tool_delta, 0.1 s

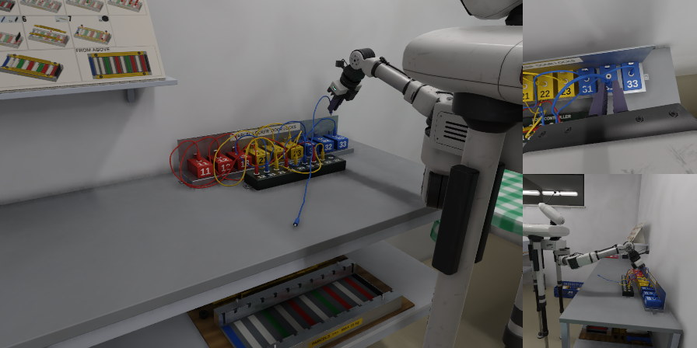R 262 319 1501, -30 81 50, 81 -6 58, 11. Base. Camera 511, 0 36 93, 100 0 0

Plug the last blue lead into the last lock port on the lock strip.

R510494539501508510489
